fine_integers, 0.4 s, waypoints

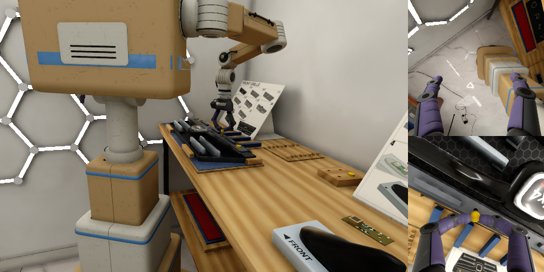R 327 -301 63, 0 0 -100, 54 84 0, 13, tips 0 -16 130, 0 13 130. L 255 257 171, 0 0 -100, 0 -100 0, 126, tips 0 75 146, 0 -74 147. Base. Camera -697 -392 328, 95 16 -27, 18 -98 3
32724,-30078,6277,-8800,-30139,22,1262,0,-1638,12998,0,1284,12986,25504,25665,17103,-31409,1,26,12610,0,7456,14601,0,-7408,14653,0,0,0

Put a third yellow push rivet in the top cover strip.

32693,-30050,4915,-8902,-30154,55,0,0,-1080,12711,0,474,12558,25546,25721,17084,-31410,-1,12,12610,0,7458,14600,0,-7410,14652,-4,-15,-13
